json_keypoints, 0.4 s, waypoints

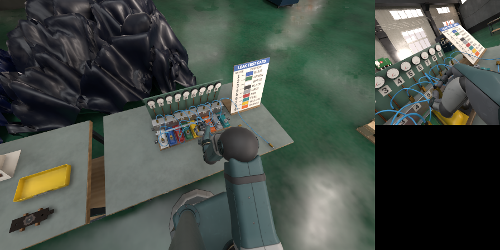R 155 600 933, -41 85 -33, 89 45 6, 2, tips 18 34 106, 18 59 107, 6 45 63. Base. Head 70 60. Camera -38 237 1643, 17 47 -87, 94 -34 0
{"arm": {"points": [204.0, 497.8, 972.0, 145.1, 595.0, 931.9, 165.1, 605.1, 933.3], "thumb": [18.5, 34.3, 106.5], "index": [18.4, 58.6, 106.6], "middle": [6.5, 44.9, 62.7]}, "base": [0.0, 0.0, 0.000], "head": [1.226, 1.046]}

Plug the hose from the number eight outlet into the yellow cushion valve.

{"arm": {"points": [206.0, 513.8, 935.2, 148.2, 611.5, 895.1, 166.0, 620.5, 896.4], "thumb": [20.5, 52.8, 95.4], "index": [21.6, 42.6, 96.6], "middle": [6.5, 44.9, 62.8]}, "base": [-0.1, 0.0, 0.000]}
